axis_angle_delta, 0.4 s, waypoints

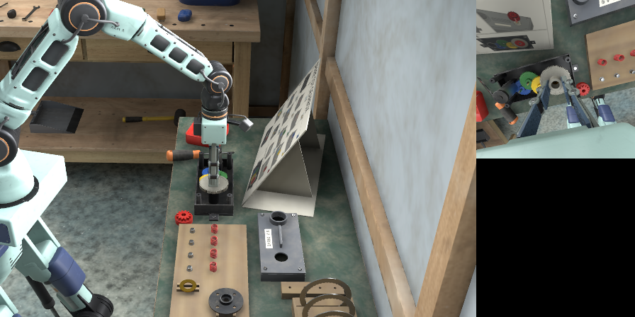R 472 248 95, -1 -1 -100, 22 -97 0, 29. Base. Camera 799 -1054 1051, -16 81 -56, 98 22 3

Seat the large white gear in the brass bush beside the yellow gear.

position: 0.0 0.0 -1.0; rotation: -0.60 0.63 0.49 0.1; gripper: 0.1
base: 0.0 0.0 0.0
